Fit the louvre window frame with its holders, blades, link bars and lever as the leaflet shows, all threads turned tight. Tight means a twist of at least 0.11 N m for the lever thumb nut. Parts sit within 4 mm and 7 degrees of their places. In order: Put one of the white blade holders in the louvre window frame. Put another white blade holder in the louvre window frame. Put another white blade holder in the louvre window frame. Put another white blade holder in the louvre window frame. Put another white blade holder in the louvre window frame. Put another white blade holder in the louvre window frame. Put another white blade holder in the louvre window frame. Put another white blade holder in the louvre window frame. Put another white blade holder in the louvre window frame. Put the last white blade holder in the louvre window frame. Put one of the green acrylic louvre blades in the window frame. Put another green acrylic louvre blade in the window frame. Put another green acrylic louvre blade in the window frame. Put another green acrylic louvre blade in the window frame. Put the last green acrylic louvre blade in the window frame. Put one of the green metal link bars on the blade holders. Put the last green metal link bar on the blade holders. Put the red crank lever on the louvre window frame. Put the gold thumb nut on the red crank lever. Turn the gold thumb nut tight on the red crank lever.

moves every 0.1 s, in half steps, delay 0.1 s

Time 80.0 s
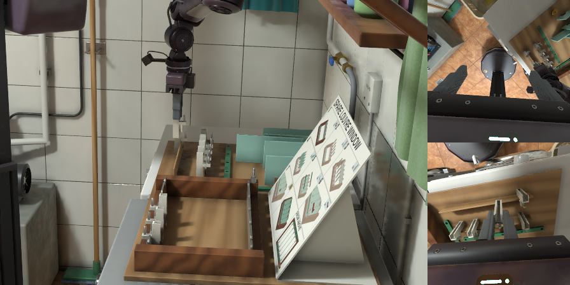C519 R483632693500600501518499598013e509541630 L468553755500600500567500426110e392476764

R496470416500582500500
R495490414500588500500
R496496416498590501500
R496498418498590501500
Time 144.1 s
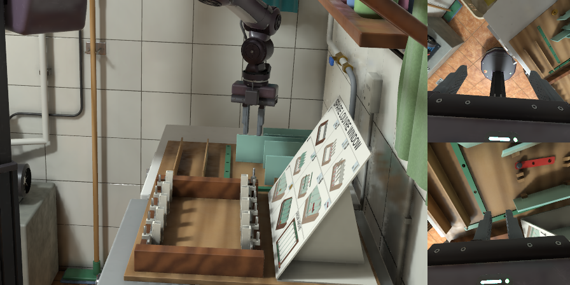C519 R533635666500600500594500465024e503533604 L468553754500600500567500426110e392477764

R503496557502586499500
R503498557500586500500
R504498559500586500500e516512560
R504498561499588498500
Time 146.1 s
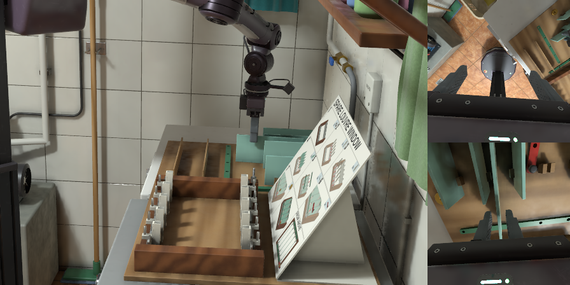C519 R537650698499600500490500400024e508548637 L468553754500600500567500426110e392477764

R496500499
R496496501499500498476
Re501492510
hold
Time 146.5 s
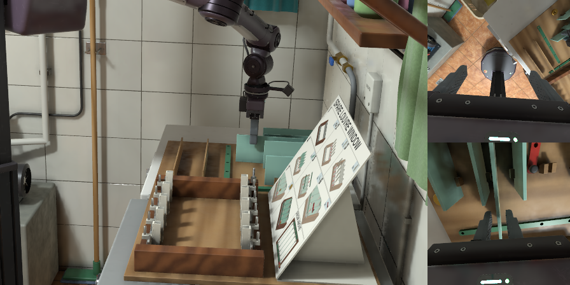C519 R537651698500600500490500400024e508548638 L468553754500600500567500426110e392477764

hold
R498498499
hold
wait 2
R496486499
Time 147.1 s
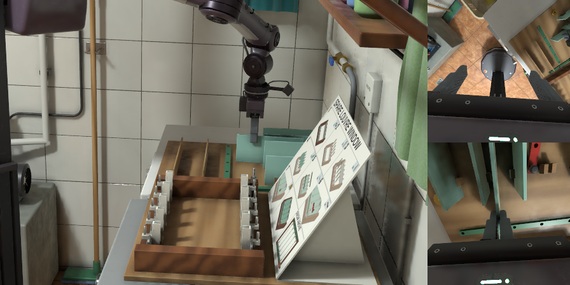C519 R537651698500600500490500400004e508547638 L468552754500600500567500426110e392477764

R496472499
R498446501
R497422497
R490402488
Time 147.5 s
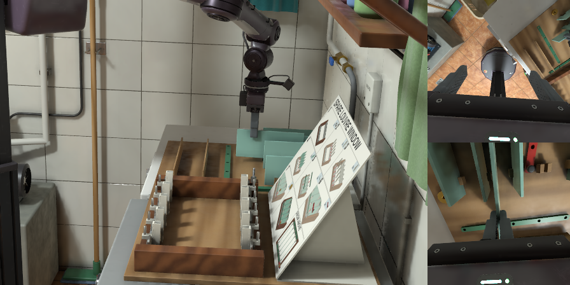C519 R537645698500600500490500400004e509545636 L468553754500600500567500426110e392477764

R482398472
R468428436
R454464403e483480399
R446486386e472482391
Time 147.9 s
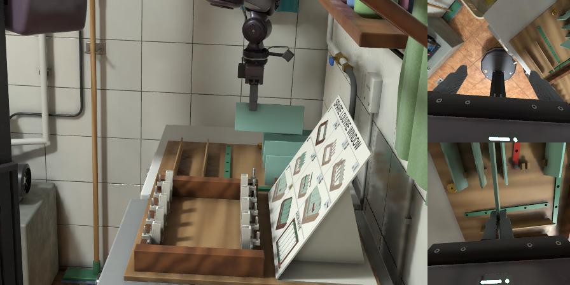C519 R533626691501600500490500400004e509537624 L467553754500600500567500426110e392477764

R445496384500498500500e463482396
R444500387
R444500389500498500500
R446498388
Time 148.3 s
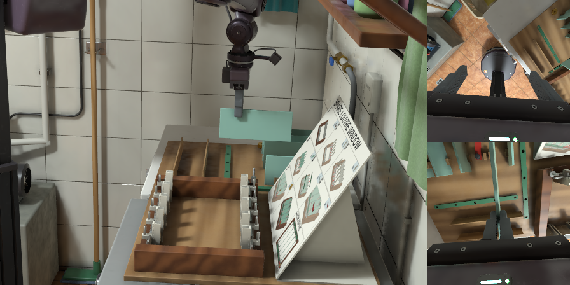C519 R522624665501600500491500400004e500533598 L468552754500600500567500426110e392476764

R446498388
R448498388500498500500
R452498387499498498500e407468426
R455498384499498498500e397468435
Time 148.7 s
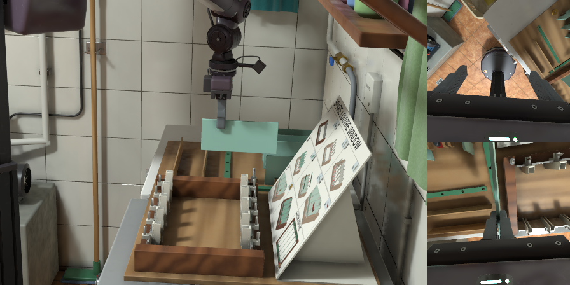C519 R511624640501600500493500400004e482526578 L467553754500600500567500426110e392477764

R459498383
R463500382
R470498382498498499500
R473498381e410468483
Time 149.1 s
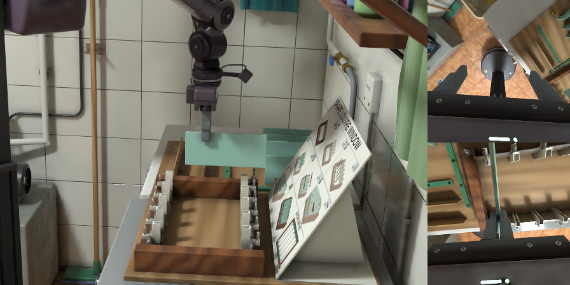C519 R502624614502600501494501400004e458518566 L467552754500600500567500426110e392477764

R475498380e418474489
R475498378499498498500
R477498378
R477498378
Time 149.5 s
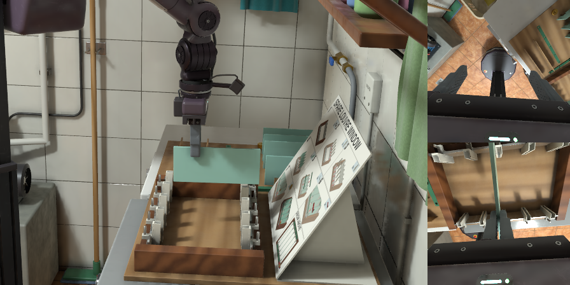C519 R497624588503600500495500400004e440511564 L467552754500600500567500426110e392477764

R478500382
R478506392
R481512408499500498500e512486505
R486518442
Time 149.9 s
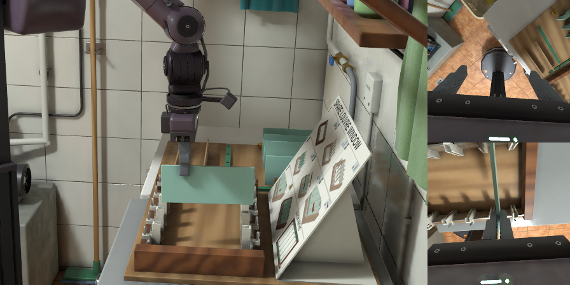C519 R492625562503600500496500400004e433507564 L467553754500600500567500426110e392477764

R493518473
R496510493
hold
hold
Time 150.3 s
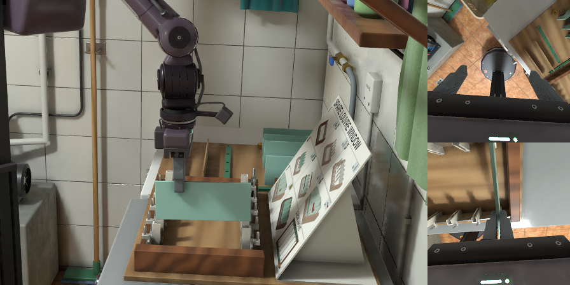C519 R491629553503600500496500400004e435506565 L468553754500600500567500426110e392477764

R498498501
R498500501
R498504501
R498510501
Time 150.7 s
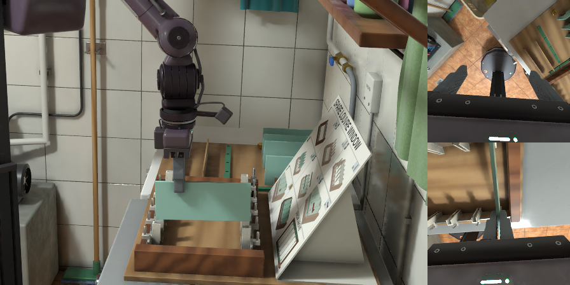C519 R491629553503600500496500400004e435507565 L467553754500600500567500426110e392477764

R496510501
R496506501
R492502500499498498500
R490502501
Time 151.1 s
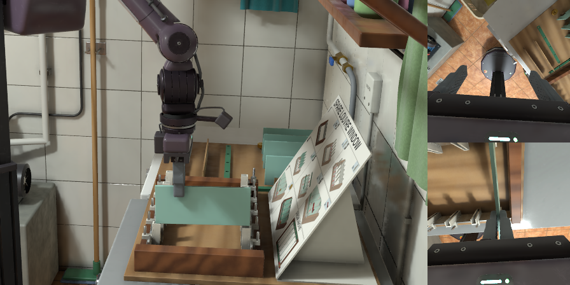C519 R491632553503600500496500400004e436508564 L468553754500600500567500426110e392477764

R492504500
R496508501
R500514500501500504500
R502520499502500506500
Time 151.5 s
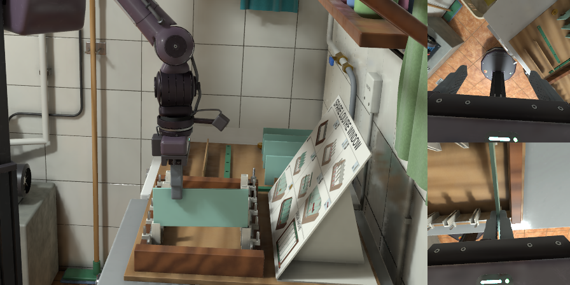C519 R490633553504600500497500400004e436508564 L467552754500600500567500426110e392477764

R502532501501500504500
R500544500
R498548501
R498544501
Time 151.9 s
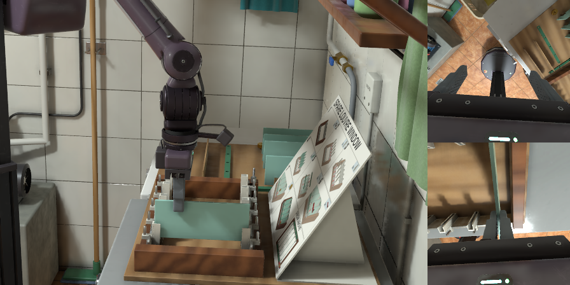C519 R491641553501600501497501400004e442513563 L468553754500600500567500426110e392477764

R498534501
R498522501
R498510501
R496500499
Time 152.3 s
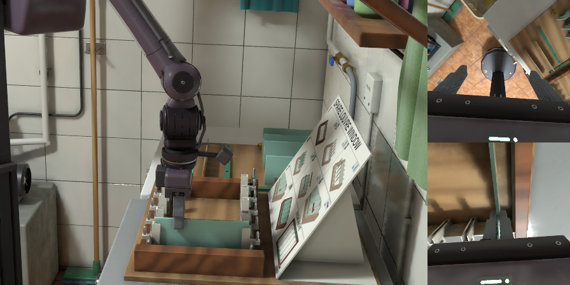C519 R491649553501600501497501400004e446518563 L467552754500600500567500426110e392477764

hold
hold
R498498501500500500520
hold
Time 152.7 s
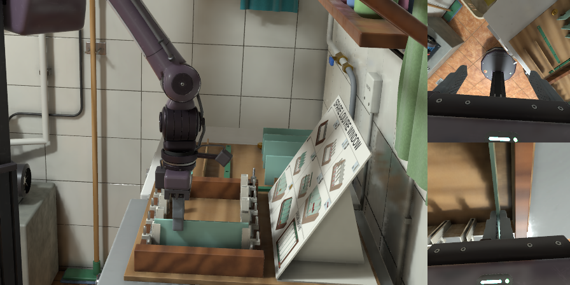C519 R490649553501600500497500400004e446518563 L467553754500600500567500426110e392477764

hold
hold
hold
hold
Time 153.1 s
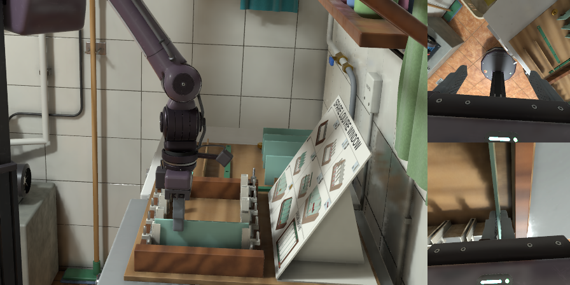C519 R491649553501600500497500400014e446519563 L468553754500600500567500426110e392477764

R498496499
R498484499
R499466502
R504444515
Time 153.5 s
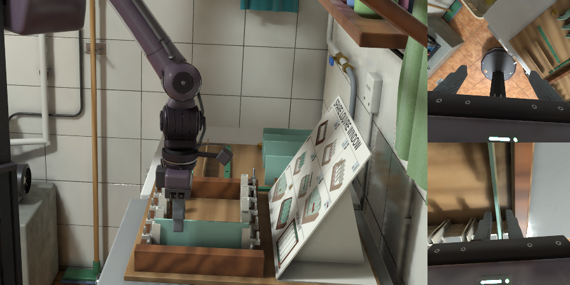C519 R491648553501600500497500400024e446518563 L468553754500600500567500426110e392477764

R516430535
R535448567e501490502
R554476599499500498500
R566494612501500496500
